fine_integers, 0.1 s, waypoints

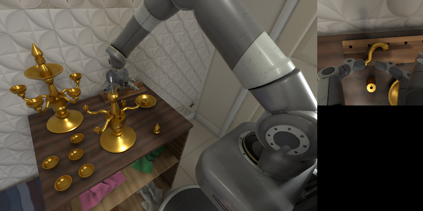R 767 118 58, 36 -5 -93, -11 -99 1, 22, tips 0 -24 158, 30 122 159, 0 21 160, -30 117 164. Base. Camera 57 399 571, 59 -50 -63, -59 -80 8
76721,11833,5758,30539,-1659,5657,2170,0,-2369,15790,3034,12195,15948,0,2130,15996,-3034,11699,16366,0,0,0

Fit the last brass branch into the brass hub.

76825,11833,5574,30453,-1787,5912,2174,0,-2355,15795,3034,12569,15582,0,2161,16011,-3034,12127,15956,59,4,-4
